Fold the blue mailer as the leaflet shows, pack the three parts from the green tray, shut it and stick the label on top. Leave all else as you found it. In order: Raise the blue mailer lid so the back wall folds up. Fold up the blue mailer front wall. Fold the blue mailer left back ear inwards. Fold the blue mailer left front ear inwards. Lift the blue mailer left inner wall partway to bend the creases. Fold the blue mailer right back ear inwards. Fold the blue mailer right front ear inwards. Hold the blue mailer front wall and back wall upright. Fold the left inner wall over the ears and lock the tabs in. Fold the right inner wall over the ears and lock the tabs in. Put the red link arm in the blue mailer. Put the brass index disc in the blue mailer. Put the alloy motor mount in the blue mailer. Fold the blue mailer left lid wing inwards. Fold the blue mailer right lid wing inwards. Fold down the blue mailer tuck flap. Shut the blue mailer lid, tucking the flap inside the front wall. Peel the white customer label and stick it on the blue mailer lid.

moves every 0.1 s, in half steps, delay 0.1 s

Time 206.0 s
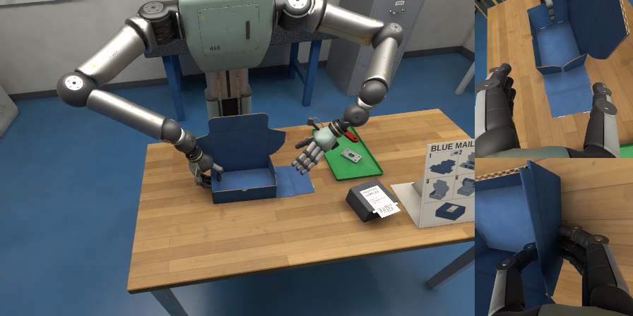C546 R468708420531595502405531491021t500476644i523515645m500515645r477515645e382599420 L551676420429571494516525595126t500575645i523427646m500426646r477426647e630603491

L471492493453552485500t500490500i500510500m500510500r500510500e492498465
L465492490444566480500t500490500i500511500m500511500r500510500
L463492488442572479500t500492499i500511500m500511500r500510499
L461492489442574479500t500493499i500511500m500511500r500510499
L463492490446574480500t500494500i500511500m500511500r500511500
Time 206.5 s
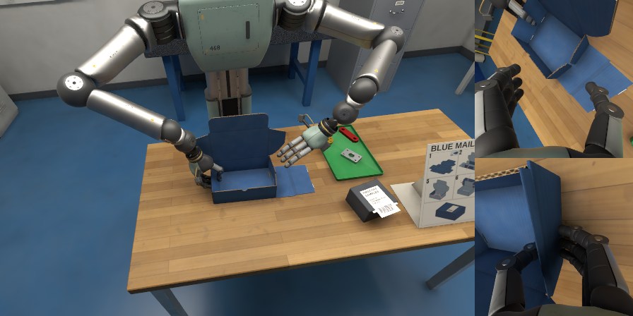C546 R468708420531595502405531491021t500476644i523515645m500515645r477515645e382599420 L543674418437578495563554556103t500562646i523442647m500442647r477441647e628603483

L465490490448576480500t500493500i500511500m500511500r500511500
L465490488450578480500t500492500i500512500m500512500r500511500
L463492490452580480500t500491500i500512500m500512500r500512500
L463492490454580481500t500491500i500512500m500512500r500512500e469492438
L463492490456582481500t500490500i500505500m500505500r500505500e467488438
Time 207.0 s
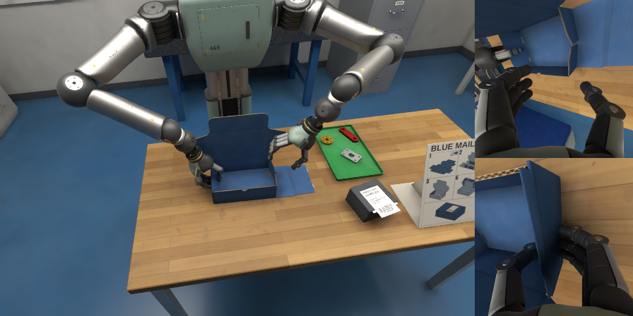C546 R468708420531595502405531491021t500476644i523515645m500515645r477515645e382599420 L533673414449586496583548471077t500553645i523459647m500458647r477458646e622603469

L461492489458584481500t500490500i500505500m500505500r500505500e463488437
L459494491460586481500t500490499r500503500e463484439
L459496491464584484500t500491499e458486441
L459496491466586484500t500497500i500503500m500503500r500503500
L455498493465588486500t500488498i500507499m500508499r500508499
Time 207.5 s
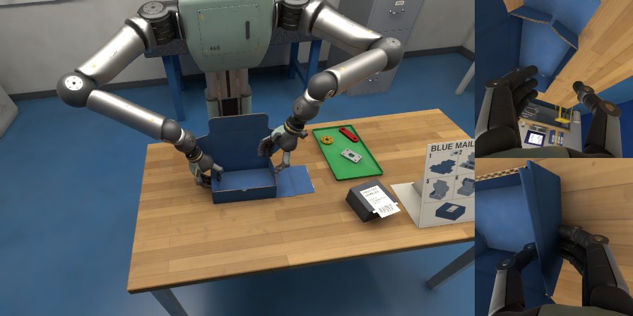C546 R468708420531595502405531491021t500476644i523515645m500515645r477515645e382599420 L523672411461592497534511407056t500540645i523466647m500466647r477466647e612599453

L453500493467588486500t500498500i500500499m500501500r500501500
L449502492469588488500t500496500i500501500m500501500r500501500
L446504494471588491500t500501501i500497501m500496501r500497501
L444508496471590491500m500497500r500498500
L442510497473590491500i500498500m500498500
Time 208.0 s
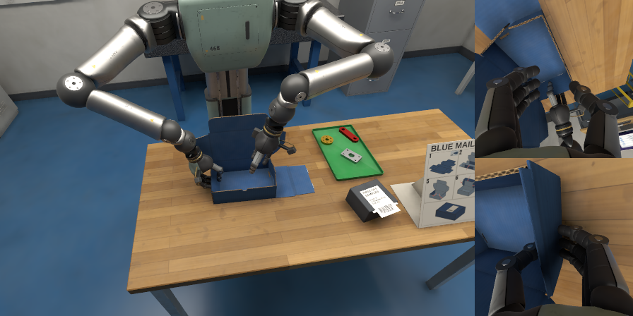C546 R468708420531595502405531491020t500476644i523515645m500515645r477515645e382599420 L509672409469595498453482414048t500534645i523469646m500469647r477469647e598596439

L438514497473590491500e434484458
L432524498475586493500e426488459
L426540498481568494500
L423554501486550496500
L437552503492526499500
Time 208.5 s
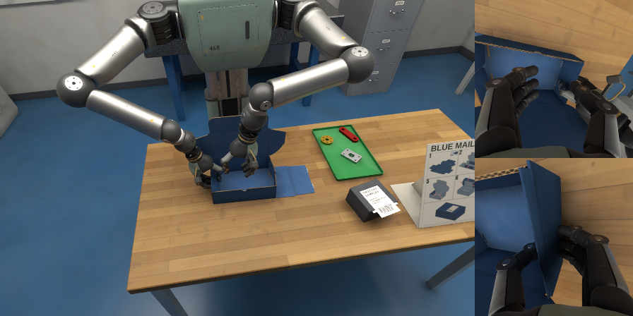C546 R468708420531595502405531491020t500476644i523514645m500514645r477515645e382599420 L491679407474597498406474479050t500535645i523467646m500467647r477467646e579594428

L459540503
L481520504
L498506504
hold
L502498502500500500500
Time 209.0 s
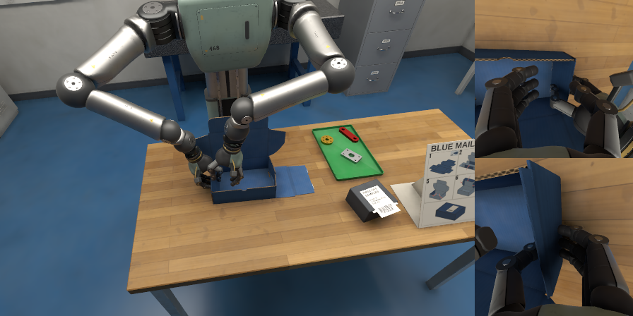C546 R468708420531595502405531491020t500477644i523514645m500514645r477514645e382599420 L481688408474597498404474491050t500535645i523467646m500467647r477467646e569599426

Rt500517493i500493498m500492497r500493498
R502502502t500526488i500489496m500487495r500488496
R502504502t500527488i500488496
R502504502t500526488m500487495r500488496
R502504502i500488496r500488496
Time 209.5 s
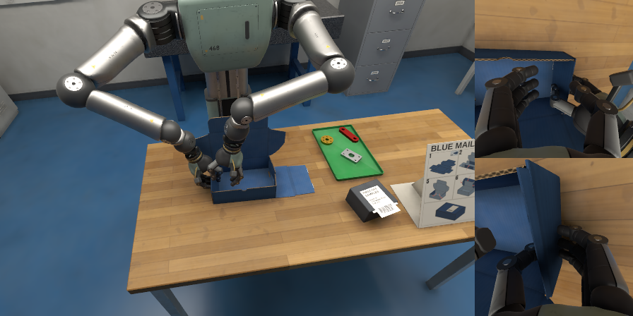C546 R468708420531595502405531491015t500479643i523513645m500513645r477513645e382599420 L481688408474597498404474491050t500535645i523467646m500467647r477467646e569599426

Ri500489497m500488496
hold
hold
R504502502 L507500505499500510500t500499500i500501500m500501500r500501500
L513502510498500522500t500495500i500504500m500505500r500504500
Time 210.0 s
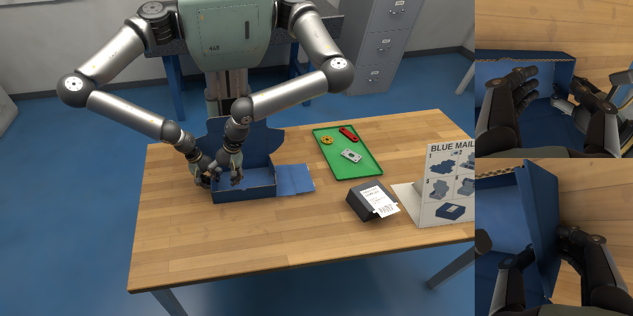C546 R467708420530595502405530491012t500481643i523511645m500511644r477511644e382600420 L481688408474597498404474491050t500535645i523467646m500467647r477467646e569599426

L519506514496500534500i500505500r500505500
L522510515495500542500t500495500i500505500m500505500r500505500
L520524514495500542500t500495500i500505500m500505500r500505500
L513540512496500536500t500494500i500505500m500505500r500505500
L503552506498500522500t500494500i500505500m500505500r500505500
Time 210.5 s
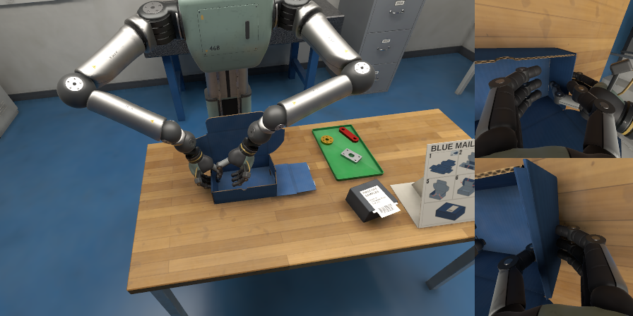C546 R468708420530595502405530491012t500481643i523511645m500510644r477511644e382600420 L485691410446584495416446492040t500530645i523472647m500473647r477473646e591610439

L496560502t500494500i500505500m500505500r500505500
L488566501t500494500i500505500m500505500r500505500
L486562500t500494500i500505500m500505500r500505500
L488552501t500494500i500505500m500505500r500505500
L488536501t500494500i500505500m500505500r500505500
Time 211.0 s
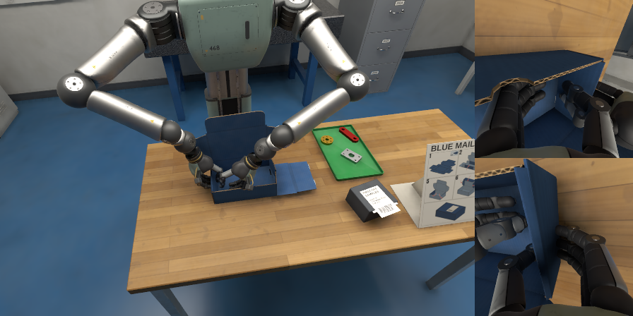C546 R468708420531595502405531491011t500481643i523510645m500510644r477510644e382600420 L483707411439579494422438492024t500522645i523479646m500480647r477480646e590621444

L486520500t500494500i500504500m500505500r500504500
R504502502 L480514502t500494500i500502501m500503501r500502501
R506502503 L474510501t500494499i500502501m500502501r500501501
R508500503 L474508501t500494500i500502502m500503501r500501502
L475504503t500495500i500502501m500503501r500502501
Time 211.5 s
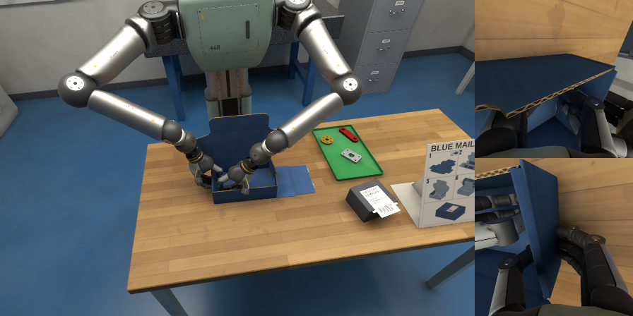C546 R468708420530595502405530491012t500481643i523510644m500510644r477510644e383600420 L479711410439579494421439492006t500514645i523489645m500490646r477490645e586623443

R512500503 L477502503t500497501i500503501m500503501r500502501
R514500504 L477498503t500498502i500504501m500504501r500503501
R514500504 L477496503t500500502i500504500m500504500r500504501
R514500504i500489497r500493498 L481496504t500498499m500505498r500503499
L483498504t500488494i500509496m500513495r500509496
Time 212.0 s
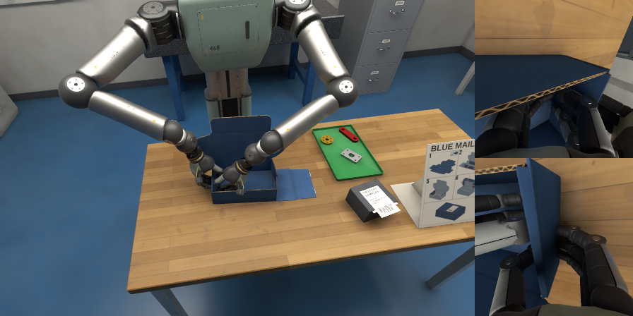C546 R468709420529596502405529491008t500484643i523511644m500510644r477509644e383600419 L475711410439579494421439492000t500503643i523494647m500491648r477494647e583624441

Lt500480487i500513493m500519492r500513493
Lt500478486i500513493m500521491r500513494
Lt500482488i500506497m500520492r500510495
Lt500486491i500500501m500518493r500508496
Rt500519490i500488496 L487500505t500490494i500498501m500516494r500506497
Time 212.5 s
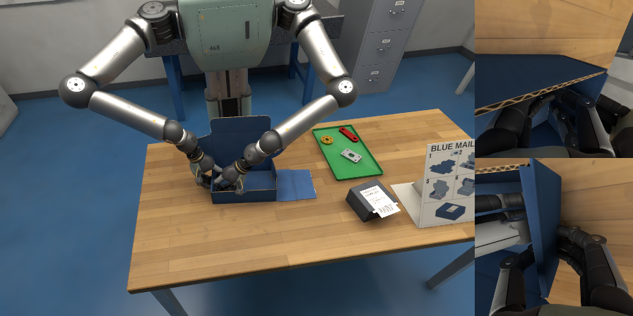C546 R468709420529596502405529492008t500484642i523512645m500510644r477509644e383600419 L474711409439579494421439492000t500499642i523505641m500489648r477498645e582624441

R516500504 L481498504t500494496i500496502m500513495r500504498
R518500504 L473496503t500498498i500494503m500511496r500502499
L473496503t500501500i500493503m500509497r500500501
R520500504i500488496r500492496 Lr500501500
hold
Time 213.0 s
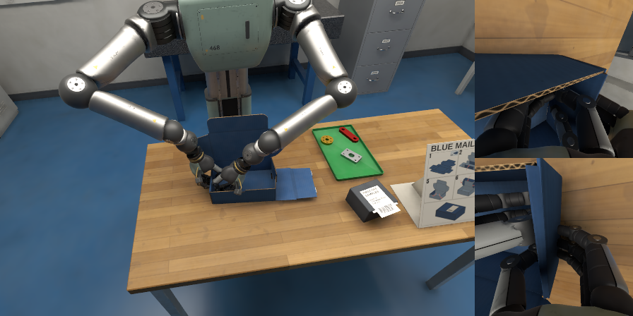C546 R468709420529596502405529492007t500486642i523513645m500511644r477509644e384600419 L473710409439579494421439492000t500500642i523500644m500489648r477496645e581624441

hold
R516500504 L501502506
R512500503 L519508508t500501501r500501500
R506500503 L533506510t500509502i500492502m500501499r500494501
R500500502t500519490i500490497m500491497r500493498 L539496509t500521503i500481503m500489500r500481502
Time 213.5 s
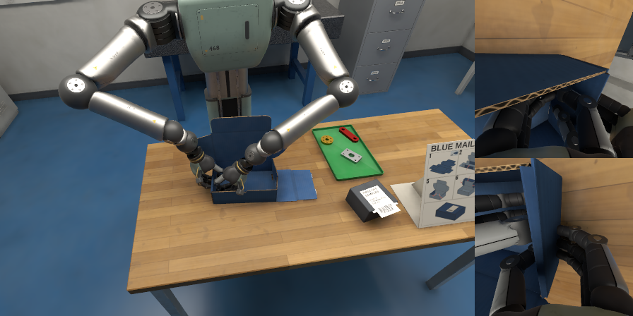C546 R469709420530595502405530492008t500484643i523511644m500510644r477509643e384600419 L476711410438579494422438493000t500503643i523497645m500491648r477497645e583624442

R494498501 L536472506t500528501i500476501m500482499r500472501
R492498501 L526448505t500526500i500482500m500476499
Rt500523489i500491498m500491498r500490497 L516436504i500484499r500484499
R498500502 L506432503500500498500m500490500r500493500
Rt500522489i500490497m500489497r500489496 L498436498502500486500t500504500i500494500
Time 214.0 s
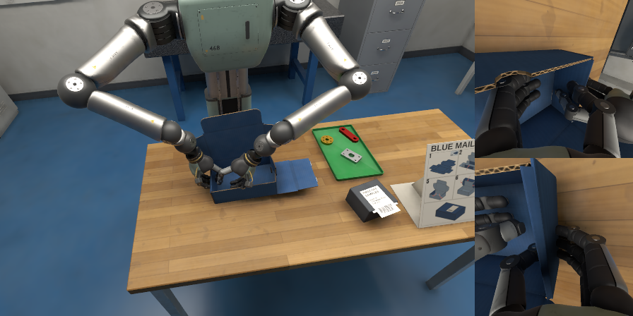C546 R468709420531595502405531491007t500485642i523510645m500510645r477509644e382600420 L483700411439579494422439492045t500532645i523471646m500469646r477468646e592618444

L493446493503500472500
L483458490505500460500
L481472488505500456500
L485482490504500462500
L491486495503500470500
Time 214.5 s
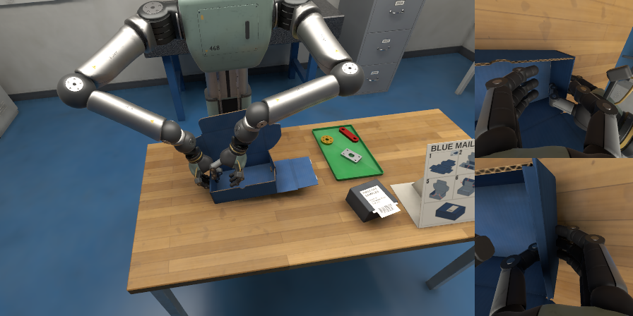C546 R468708420531595502405531491006t500485643i523510645m500509645r477509645e382600420 L480689408464593496407464491050t500534645i523467646m500467647r477467647e578605430

L496492500502500484500
hold
hold
hold
hold
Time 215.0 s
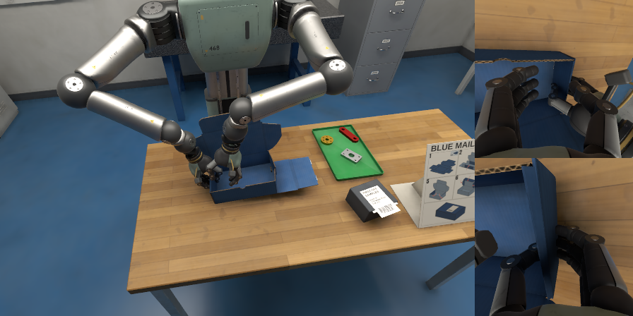C546 R468708420531595502405531491006t500485643i523510645m500509645r477509645e382600420 L480688408474597498404474490050t500534645i523467646m500467647r477467647e568600426

hold
hold
L502498504
hold
hold
